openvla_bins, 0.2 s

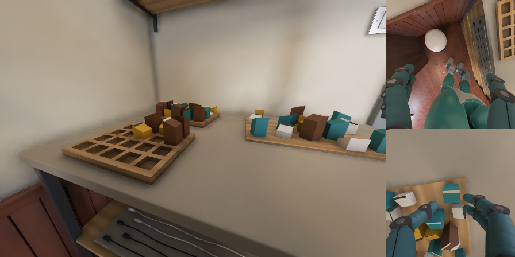R 491 -31 308, 0 94 35, -45 31 -84, 46, tips 0 -32 145, 12 31 147, -12 31 147. L -285 -87 -41, -1 94 35, 67 -26 70, 126, tips 0 75 145, 12 -74 147, -12 -74 147. Base. Head -26 20. Camera 978, 0 -94 -34

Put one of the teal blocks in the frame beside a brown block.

127 142 131 126 128 130 94 128 128 128 128 128 128 128 128 128 128 128 128 128 128 128 255 128 128 128 128 128 128 128 128 128 128 128 128 128 128
